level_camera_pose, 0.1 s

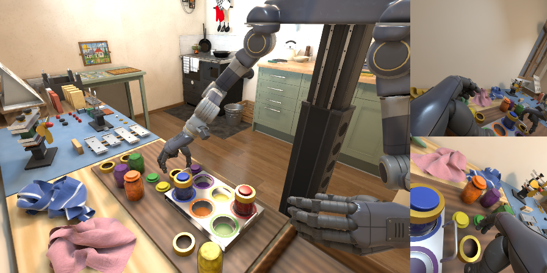R -105 466 638, -1 100 -1, -98 -1 -20, 68, tips 15 5 125, 24 88 126, 6 88 125, -10 40 66, -21 39 60. L 189 287 288, -60 38 71, 80 31 51, 77, tips 15 -1 124, 21 -93 126, 4 -92 125, -13 -93 122, -28 -94 107. Base. Camera 524, 0 47 88, 100 0 0
R474616409499600499402499480068t500500500i500500500m500500500r500500500l500500500 L547572322440538571580531551077t500500500i500500500m500500500r500500500l500500500 B500500500

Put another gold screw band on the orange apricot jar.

R474619410497600500402497480068 L547572322440538571580531551076i500500499r500501500
